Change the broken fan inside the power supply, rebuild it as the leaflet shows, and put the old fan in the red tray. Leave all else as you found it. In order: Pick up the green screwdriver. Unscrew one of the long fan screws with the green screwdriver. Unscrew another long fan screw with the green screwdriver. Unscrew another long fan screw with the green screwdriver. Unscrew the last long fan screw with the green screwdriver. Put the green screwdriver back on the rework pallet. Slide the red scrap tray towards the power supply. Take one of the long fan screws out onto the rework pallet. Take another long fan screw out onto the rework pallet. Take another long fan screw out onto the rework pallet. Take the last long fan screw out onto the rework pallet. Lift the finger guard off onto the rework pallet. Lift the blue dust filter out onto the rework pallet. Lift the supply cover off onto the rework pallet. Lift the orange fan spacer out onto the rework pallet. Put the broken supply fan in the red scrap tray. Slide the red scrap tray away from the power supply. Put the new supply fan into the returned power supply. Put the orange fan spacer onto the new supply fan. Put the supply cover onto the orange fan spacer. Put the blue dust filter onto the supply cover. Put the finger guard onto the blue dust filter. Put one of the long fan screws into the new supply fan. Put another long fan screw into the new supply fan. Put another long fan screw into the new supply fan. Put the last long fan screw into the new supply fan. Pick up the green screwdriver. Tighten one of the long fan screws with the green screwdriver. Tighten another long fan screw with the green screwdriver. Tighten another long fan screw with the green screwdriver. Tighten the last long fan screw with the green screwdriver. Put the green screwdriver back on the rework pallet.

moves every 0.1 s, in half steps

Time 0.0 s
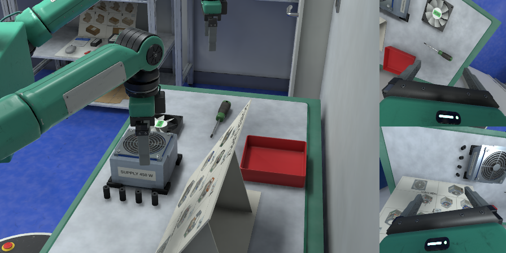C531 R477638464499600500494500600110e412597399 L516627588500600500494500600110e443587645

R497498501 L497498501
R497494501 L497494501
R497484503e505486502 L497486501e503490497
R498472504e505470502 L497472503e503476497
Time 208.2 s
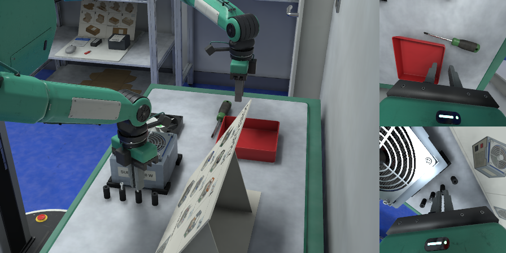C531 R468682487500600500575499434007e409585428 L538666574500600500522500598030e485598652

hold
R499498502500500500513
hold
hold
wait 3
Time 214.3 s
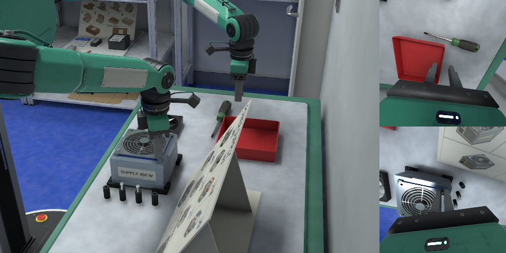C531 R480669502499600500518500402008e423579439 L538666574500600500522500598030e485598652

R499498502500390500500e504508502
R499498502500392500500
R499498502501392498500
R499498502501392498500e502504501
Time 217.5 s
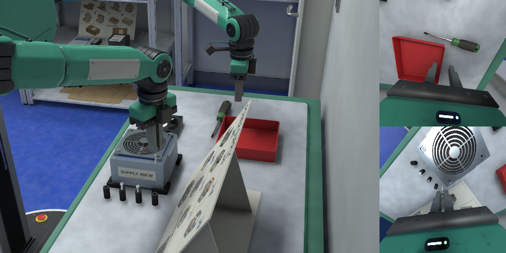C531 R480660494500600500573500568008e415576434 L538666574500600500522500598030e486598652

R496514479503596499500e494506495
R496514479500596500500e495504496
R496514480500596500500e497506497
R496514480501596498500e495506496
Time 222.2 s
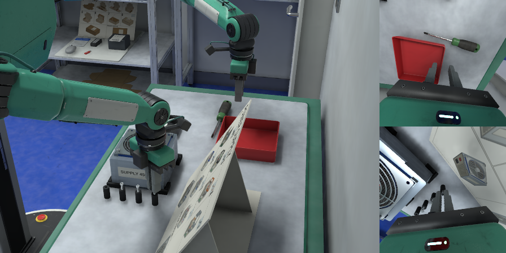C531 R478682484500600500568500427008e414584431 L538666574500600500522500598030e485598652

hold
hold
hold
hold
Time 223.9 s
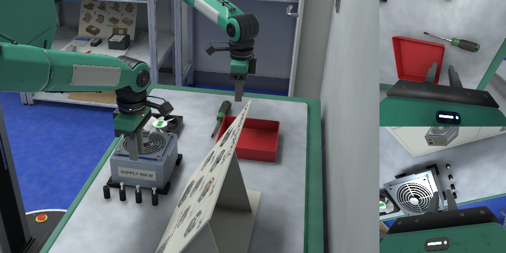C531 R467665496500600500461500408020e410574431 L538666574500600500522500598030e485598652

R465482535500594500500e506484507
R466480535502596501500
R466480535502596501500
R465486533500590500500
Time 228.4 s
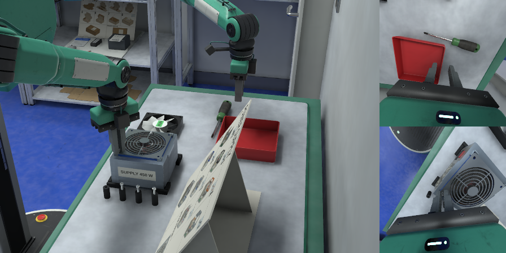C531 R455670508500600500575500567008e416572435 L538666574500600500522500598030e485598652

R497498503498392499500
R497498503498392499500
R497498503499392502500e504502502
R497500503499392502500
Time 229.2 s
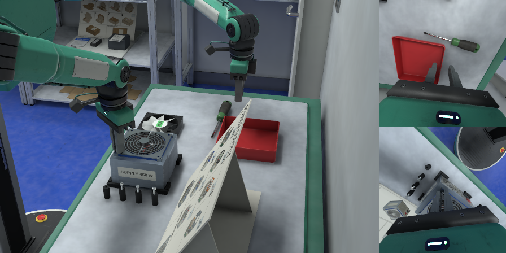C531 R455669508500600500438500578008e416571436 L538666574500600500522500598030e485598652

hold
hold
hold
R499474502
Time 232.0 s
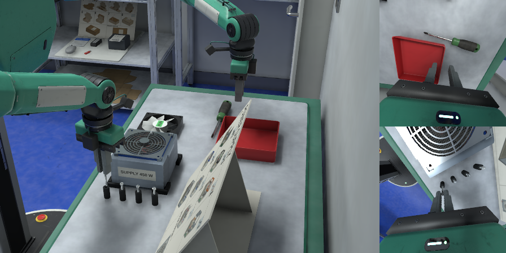C531 R448673491500600500586500449008e397582423 L538666574500600500522500598030e486597652

hold
R497498501
R497498501500502500500
hold
hold
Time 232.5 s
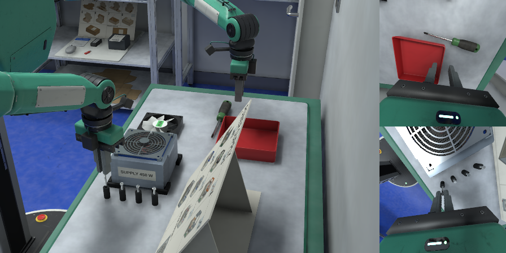C531 R448673491500600500586500448008e397582422 L538666574500600500522500598030e486598652

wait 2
R497500501
R497502501
R497504501
R497504501
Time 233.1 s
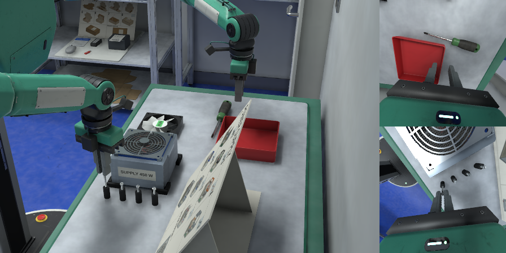C531 R448674491500600500586500448008e397582422 L538666574500600500522500598030e485598651

hold
R499502502
R499504502
R498504504
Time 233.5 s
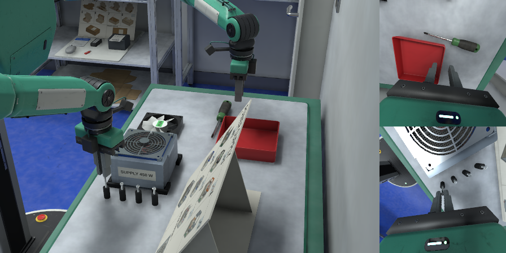C531 R448675491500600500586500448008e397583422 L538666574500600500522500598030e486598652

R498504504
R497506501
R497508501
R497508501
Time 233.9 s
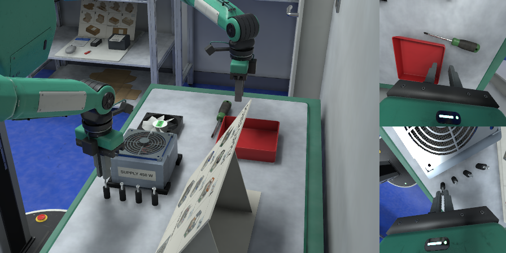C531 R447677491500600500586500448008e398584423 L538666574500600500522500598030e486598652

R499508502
R499508502
R499508502
R499508502
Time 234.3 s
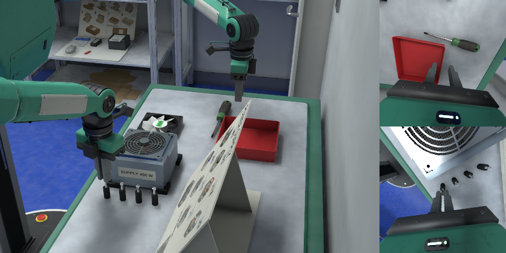C531 R448679491500600500586500448008e399585423 L538666574500600500522500598030e486598652

R497510501
R497510501
R499508502
R499508502
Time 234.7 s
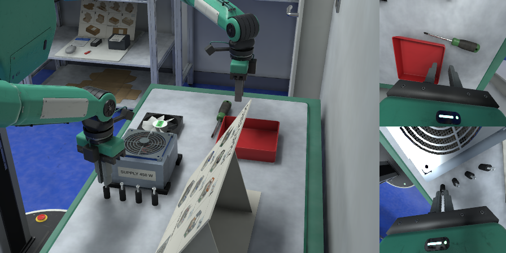C531 R448681491500600500586500448008e399586423 L538666574500600500522500598030e486598652

R497508501e504516502
R497504501e495522496
R497498501e504496502
hold
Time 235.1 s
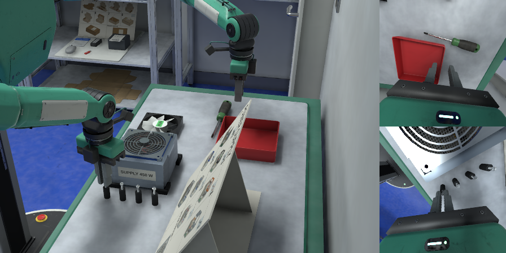C531 R448682491500600500586500448008e399587423 L538666574500600500522500598030e485598652

hold
hold
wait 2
R499498502500500500512 L476496485500514500500
L454492466500530500503
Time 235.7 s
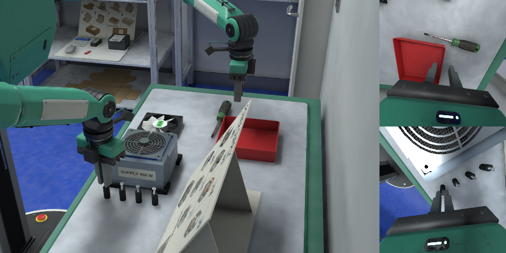C531 R448682491500600500586500448018e399586423 L536666573500600500526500597030e486598651

L435490449500542500500
R497494501 L422490439500550500500
R498474499 L416490433500554500500e505494465
R502452490 L417490432500554500500e505490460
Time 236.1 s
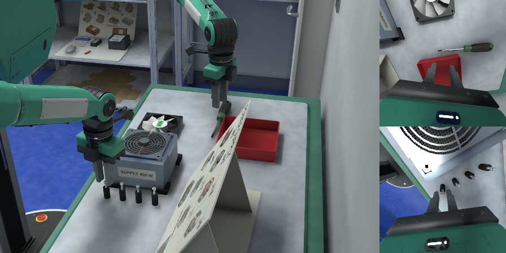C531 R448680491500600500586500448020e399585423 L520664560500600500559500581033e486597647

R511446461 L418488434500554500500e505494456
R522448433 L416488433500554500504e504498453
R528452418 L417488432500554500500e502498446
R532454416 L416492433499554502505e501500444
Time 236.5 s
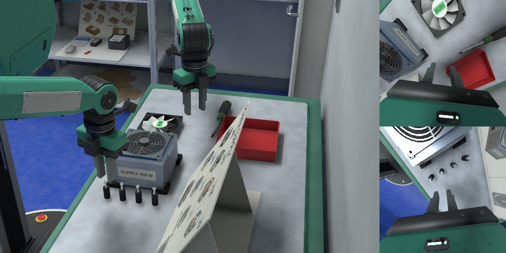C531 R452669478500600500586500448020e387582419 L502662545501600500586499550037e487595637

R532452414 L416492433499554502500
R529452417 L419490437500554500500
R529452417 L417488436500554500500
R532450416 L418488434500554500503
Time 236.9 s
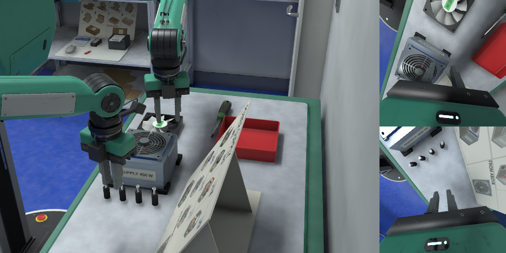C531 R458660461500600501586501448020e379581417 L486660532501600500599499516039e486595623

R531452417 L421494438500552500500e489498432
R526456422 L430502446499546502500e488500435
R521464439 L458520468499528502500
R514474458 L484534491
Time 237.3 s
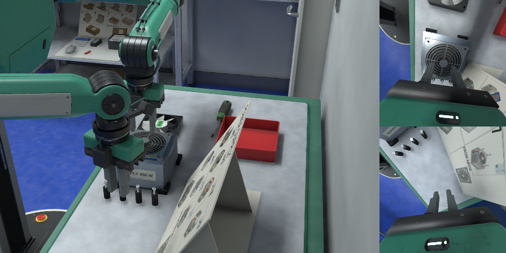C531 R465651443500600501586500448020e377580417 L470660519500600500598500479042e483595610

R509484480 L498524504498500499500
hold
L498500504
hold
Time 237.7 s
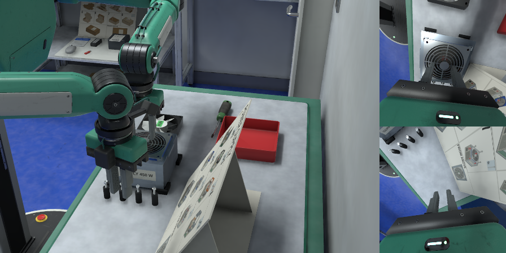C531 R467648439500600500586500449020e377580417 L470665518500600500598500478042e483597610

hold
hold
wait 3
L498498504
hold
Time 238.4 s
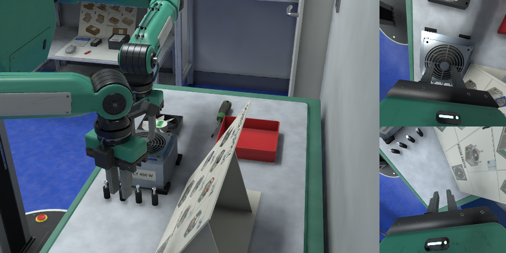C531 R466648439500600500586500448020e377580417 L470665518500600500598500478042e483597610

L500498504
hold
hold
hold
L503504499
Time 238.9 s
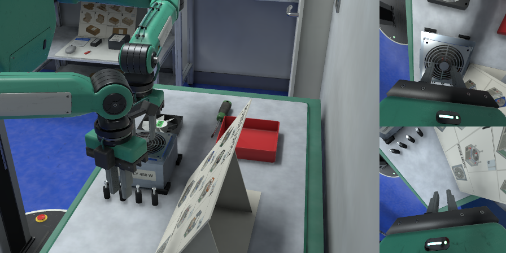C531 R466648439500600500586500448020e377580417 L470665518500600500598500478042e484597611

L505512498
L504516500
L502516501
hold
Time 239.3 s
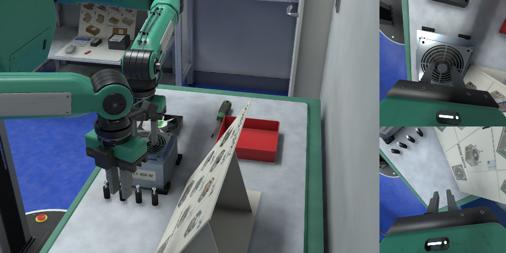C531 R466648438500600500586500448020e377580417 L471668518500600500598500478042e483600610

hold
L497498501500502500460
L497498503500502500460
L498498504500500500461
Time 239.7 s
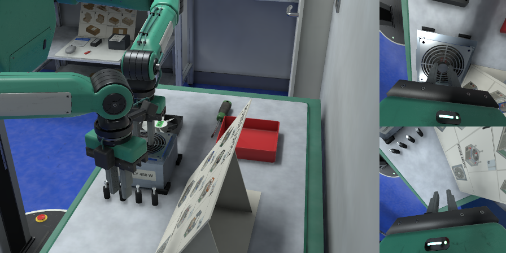C531 R466648439500600500586500448020e377580417 L471669518500600500597500477025e483600610

hold
L499498502
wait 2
R499502526500496500503 L499472502
R500506553500494500508e524492506 L499448506
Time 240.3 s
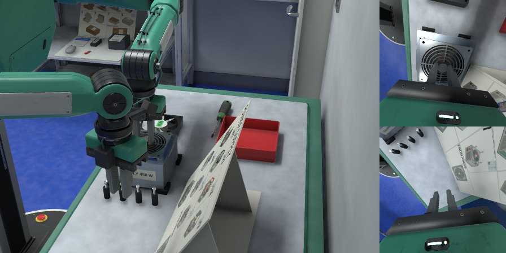C531 R466649440500600500586500449023e377580417 L471667518500600500597500478024e483599610

R502508578498492499500e531486510 L508450526
R502508593498490499505e543488513 L515468549e509480544
R503510600500488500500e548488515 L526488573e514488566
R502512602502488501506 L534510590e513502583
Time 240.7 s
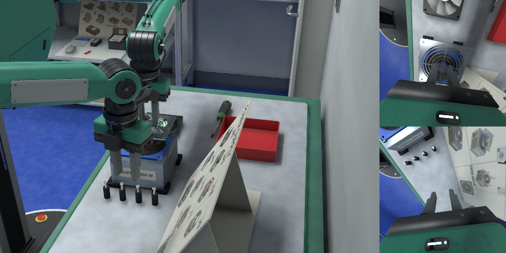C531 R467651456500600499589500455033e386577419 L474659525500600500597499477024e486594620

R503512600501490498500 L536522595e510510590
R503512600501488498505 L536522595
R501512599502488501500 L534522594
R503510600500490500505 L534522594
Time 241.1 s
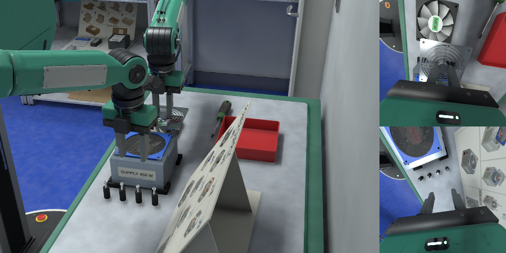C531 R469654481500600500593500464044e398575424 L483665548500600500597500478024e487596641

R502512602500490500500 L536522595e490510590
R502512602500488500505 L538520596e486506584
R501514599500488500500 L535522597e483502582
R502514597503488499504 L534522594
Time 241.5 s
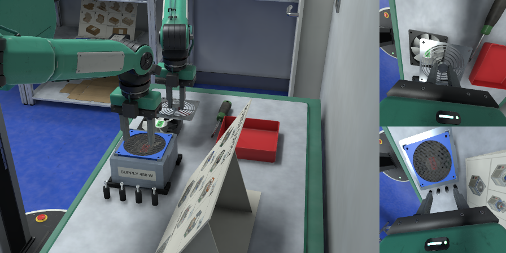C531 R469657500500600499596500471054e415573434 L491669566500600500597500477024e484597660

R503516591503490499500e567502552 L536520595
R502520578500492500500 L536520595
R499530546 L535522593
R498536514 L533524587
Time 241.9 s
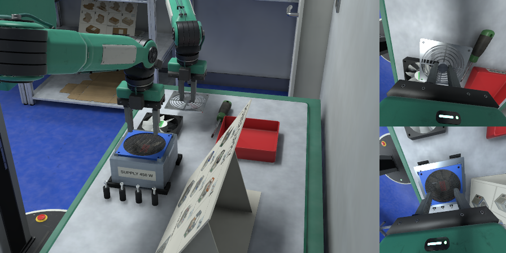C531 R471663519500600499597500478058e427574444 L501675590500600500597500477024e477599678

R496524498 L525536566
L517552545
L507556523e497522503
L501548507e503516493
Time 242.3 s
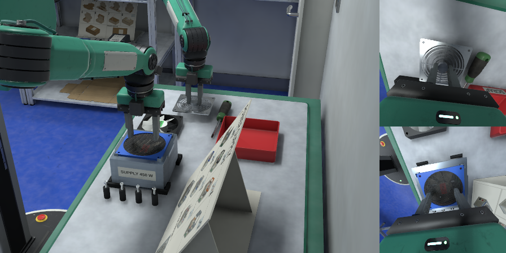C531 R470666519500600500597500478058e428576444 L505686601500600500597500478024e474604684

L498530499
R498498499 L496516498
L498508499
L498506499
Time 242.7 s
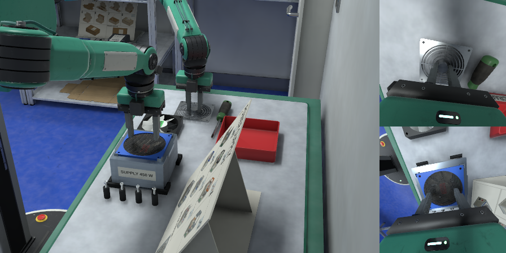C531 R470666519500600500597500478058e427577444 L505691600500600500597500478024e474606684

hold
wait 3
R499498497
hold
hold
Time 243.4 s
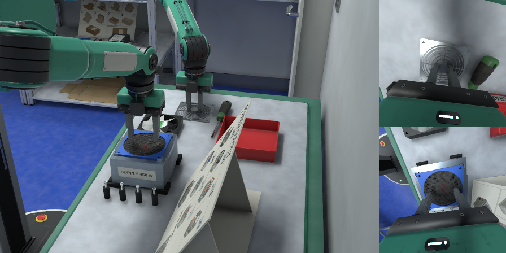C531 R471666518500600500597500478058e427577444 L505691600500600500597500478024e474606683

hold
R499512497
R500524496e507512503
R500526496500498500500e507510503
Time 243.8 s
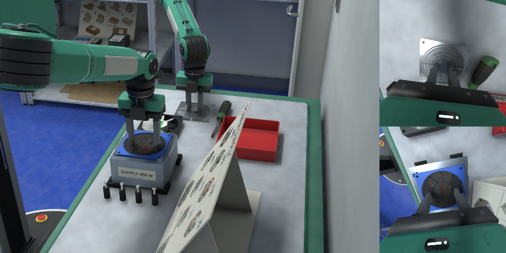C531 R471669518500600500598500478058e428578444 L505691600500600500597500478024e474606683

R498520499
R497512501
R498502499501500498519
hold
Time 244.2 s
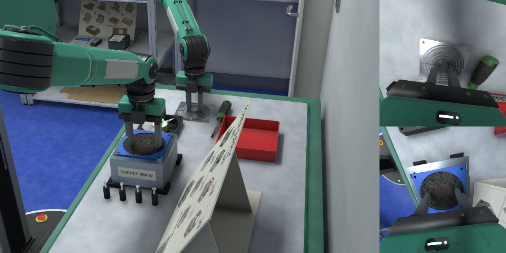C531 R471671518500600500598500479071e428579444 L505691600500600500597500478024e474606683

R498502499500498500500
R500502500500500500500
hold
hold
R498480499
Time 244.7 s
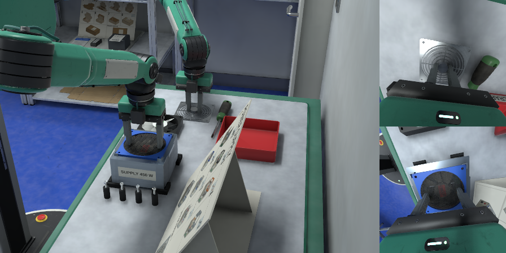C531 R471671518500600500598500479073e428579444 L505691600500600500597500478024e474606683

R495462496 L499498502500500500518
R491460472
R484472442 L498498499
R477484419e437494450
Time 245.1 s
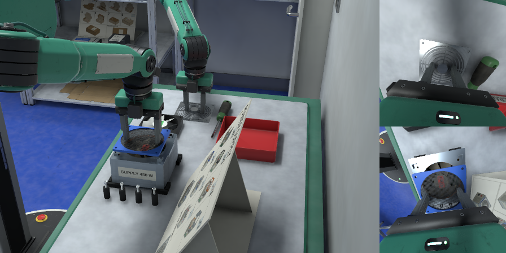C531 R469664511500600500598500479073e421576438 L505692601500600500597500478042e474606683

R472494406e429500448 L496494498
R471498404e423508448 L497478501
R473500404e421512451 L499458502
R474498403498500499500e422514458 L498438499
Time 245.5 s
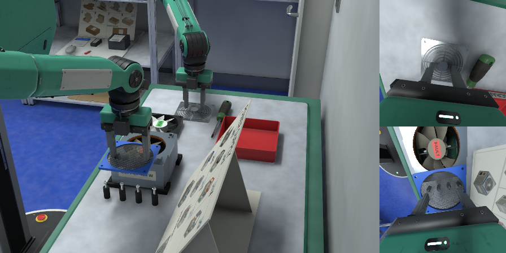C531 R464664493500600501598500479073e403577426 L505688600500600500597500478042e474604684

R473500404e422514463 L498426499
R475510414 L497424501
R480524427 L497428501
R486546448 L499444502
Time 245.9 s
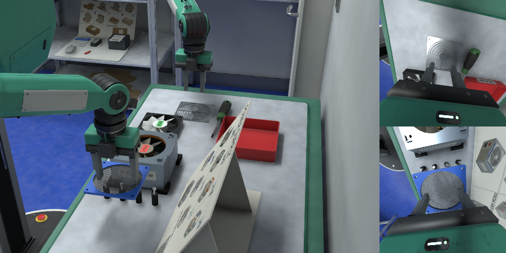C531 R458667471501600500598499479073e387581419 L505671600500600500597500477042e473597687

R492564470 L499462502
R496578485e512540499 L499478502
R499582497e523544504
R499570502
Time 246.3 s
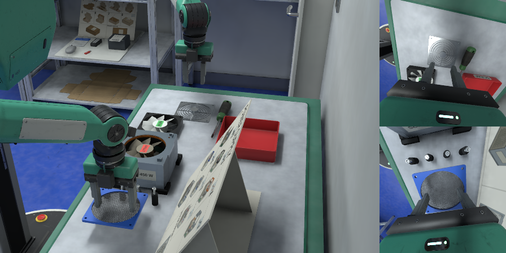C531 R457681467500600500598500479073e388589418 L505665600500600500597500478042e473594687

R499550502
R499528502
R497518503
R497510501
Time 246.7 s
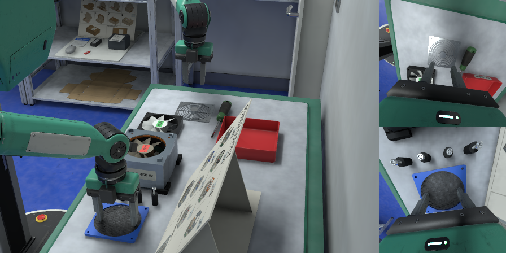C531 R457692467500600500598500479073e390593419 L505666600500600500597500477042e473595687

R499506502
R499502502
R499502502
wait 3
L500498500
hold
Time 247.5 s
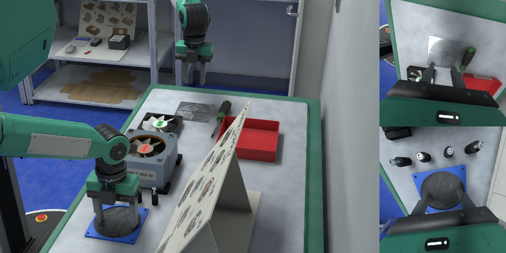C531 R457692467500600500598500479073e391593419 L505666600500600500597500477042e473595687

L498500499
hold
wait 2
R499500502
R499498502500500500490
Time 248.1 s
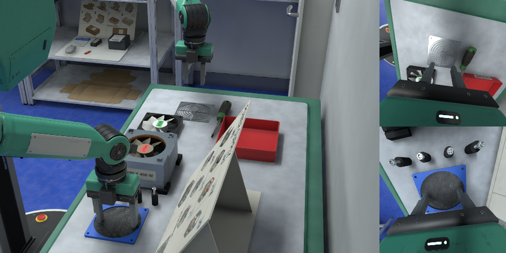C531 R457692467500600500598500479073e391593419 L505666600500600500597500477042e473595687

R499498502500500500490
R499498502500500500493
hold
hold
hold
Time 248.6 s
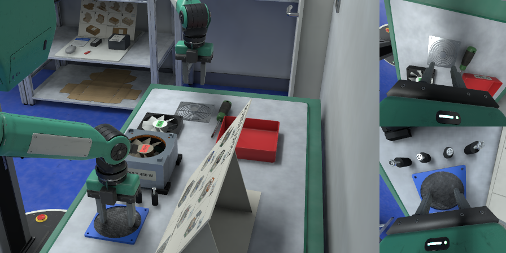C531 R457692467500600500598500479058e391593419 L505666600500600500597500478042e473595687

R497494501
R497472501
R499444502
R498420504500502500500e484470497
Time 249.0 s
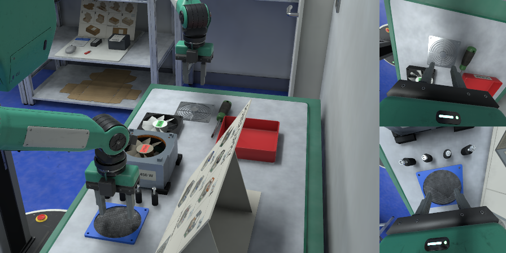C531 R457684467500600500598500479058e389591419 L505666600500600500597500477042e473595687

R500410511500508500500e489466500 Le503498497
R506420531500528500500 L499498502
R512440556500548500500
R519460579500568500500
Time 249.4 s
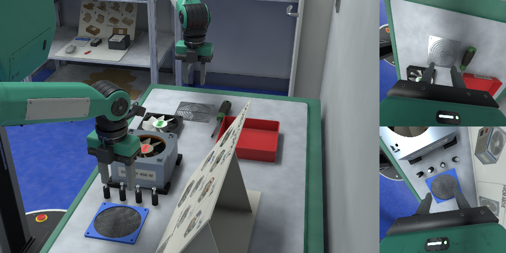C531 R460669476501600500588499453058e389585419 L505666600500600500597500478042e473594687

R523474596500582500500e583478535
R524482603502590501500
R524480603503590499500
R522480602503592499500
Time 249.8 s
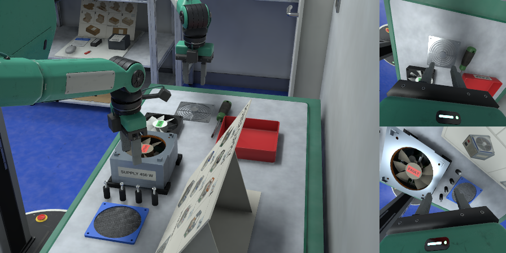C531 R466664498500600500540500408058e407581428 L505666600500600500597500477042e473594687

R523480600500590500500e586484558
R523486596500586500500e581482563
R519494585503574499500e568490559
R510516551503546499500
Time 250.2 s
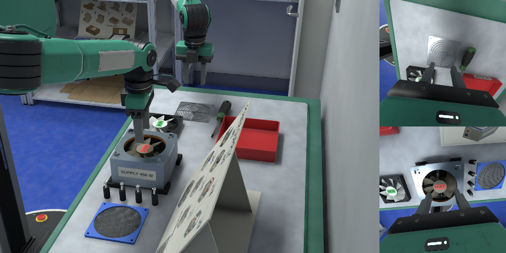C531 R470662516500600500486500401058e424578440 L505666600500600500597500477042e473594687

R502534514
R496526498
R496508498
R498498499500500500500
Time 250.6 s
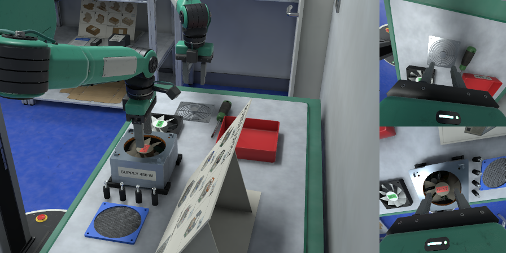C531 R471667518500600500479500402058e427580442 L505666600500600500597500477042e473594687

hold
hold
hold
hold
R497512501
